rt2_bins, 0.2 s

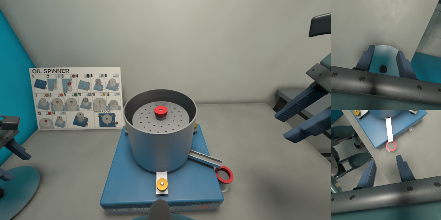R 283 -234 323, 12 32 -94, 94 -35 0, 44. L 323 397 149, 0 -10 -99, -100 -1 0, 48. Base. Head -2 38. Camera 116 -3 494, 79 -3 -62, -3 -100 0

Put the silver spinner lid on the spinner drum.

0 128 128 128 128 128 128 153 121 161 110 135 128 126 143 128 128 128 128 128
